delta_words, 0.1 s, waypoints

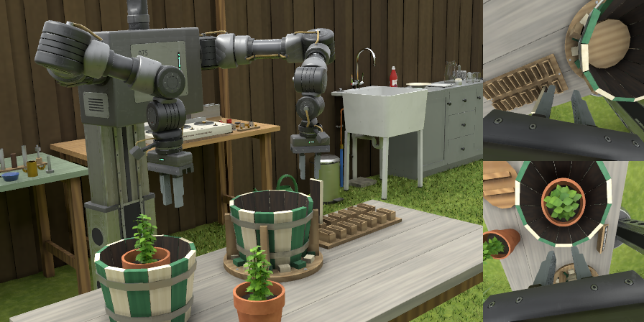R -182 407 1418, 1 100 0, -76 1 66, 30. L 186 452 1798, -3 100 4, -100 -2 -8, 31. Base. Camera 684, -1 22 98, 100 4 0

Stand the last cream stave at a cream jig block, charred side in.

R away 1 L right 20 away 70 tipnear 1 ccw 21 tipright 1 open 3 B500500500
